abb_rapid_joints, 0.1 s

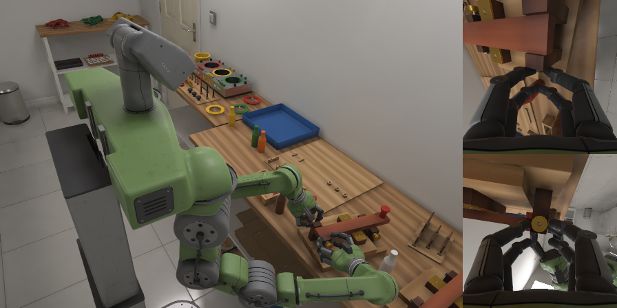R joints 34 -4 51 54 121 -139 -134, 522 -232 107, 29 86 -42, -95 24 -18, 30, tips 18 -23 147, 18 23 147, -18 22 147, -18 -23 147. L joints -39 -6 70 47 18 -99 55, 551 -118 93, 50 -13 -86, -84 20 -51, 8, tips 19 11 146, 18 -13 146, -18 -7 146, -18 4 145. Torso joints 707. Base. Camera -140 -634 961, 44 67 -59, 85 -52 4
T_ROB_R: MoveAbsJ [34.3,-3.9,51.5,53.6,120.9,-139.2,-133.9], vmax, fine, tool0;
T_ROB_R: g_MoveTo 29.9;
T_ROB_R: Set_thumb [18.1,-23.1,146.5];
T_ROB_R: Set_index [18.4,22.8,146.7];
T_ROB_R: Set_middle [-18.4,22.5,146.5];
T_ROB_R: Set_ring [-18.4,-22.5,146.5];
T_ROB_L: MoveAbsJ [-39.3,-6.5,70.0,47.4,18.0,-99.4,54.6], vmax, fine, tool0;
T_ROB_L: g_MoveTo 8.0;
T_ROB_L: Set_thumb [18.7,11.5,145.7];
T_ROB_L: Set_index [18.4,-12.5,145.8];
T_ROB_L: Set_middle [-18.4,-6.6,145.8];
T_ROB_L: Set_ring [-18.4,3.5,145.5];
Set_torso [707.3];
Set_base [0.0,0.0,0.0];

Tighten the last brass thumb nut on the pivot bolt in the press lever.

T_ROB_R: MoveAbsJ [34.9,-6.3,49.8,58.6,119.3,-135.4,-142.1], vmax, fine, tool0;
T_ROB_R: Set_thumb [18.1,-23.4,146.3];
T_ROB_R: Set_index [18.4,22.7,146.8];
T_ROB_R: Set_middle [-18.4,22.8,146.9];
T_ROB_R: Set_ring [-18.4,-22.8,146.6];
T_ROB_L: MoveAbsJ [-39.4,-6.4,69.9,47.4,17.9,-99.3,54.5], vmax, fine, tool0;
T_ROB_L: g_MoveTo 0.0;
T_ROB_L: Set_thumb [18.3,1.4,141.6];
T_ROB_L: Set_index [17.4,4.4,138.8];
T_ROB_L: Set_middle [-18.4,9.4,137.8];
T_ROB_L: Set_ring [-18.4,-11.5,137.5];
Set_base [-0.1,0.0,0.0];
